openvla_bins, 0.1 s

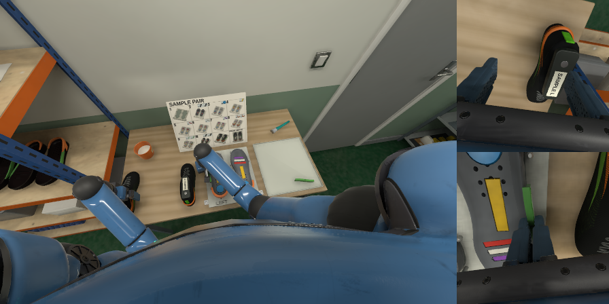R -107 109 859, 0 49 87, -94 29 -17, 8. L -450 206 700, -8 43 90, -98 13 -15, 94. Base. Head -10 60. Camera 852, 0 -50 -87

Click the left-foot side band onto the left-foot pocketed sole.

128 128 128 128 128 128 0 128 128 128 128 128 128 255 128 128 128 128 128
